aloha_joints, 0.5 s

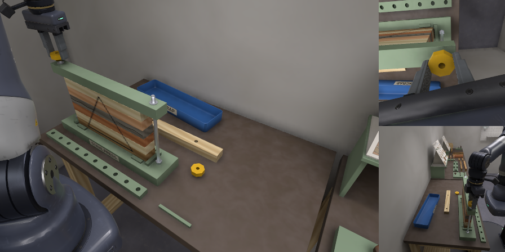R joints -50 28 72 0 79 -144, 365 365 1075, 1 0 -100, -24 97 0, 38. Torso joints 499. Base. Camera 26 -363 1363, 64 45 -62, 58 -81 2
[-0.875, 0.496, 1.254, -0.005, 1.384, -2.509, 0.35, 0.499, 0.000, 0.000, 0.000]

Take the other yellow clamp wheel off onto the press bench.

[-0.863, 0.488, 1.177, -0.005, 1.473, -2.468, 0.26, 0.499, 0.000, 0.000, 0.000]
